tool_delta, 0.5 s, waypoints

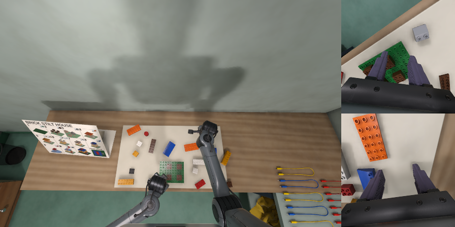R 203 894 191, 0 100 0, -17 0 99, 61. L -57 883 -73, 1 100 -1, -73 1 68, 44. Base. Head 0 68. Camera 1765, 0 93 37, 100 0 0

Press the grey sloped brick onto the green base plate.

R500500500500500500500 L555544525499500441501 B500500500 E500500
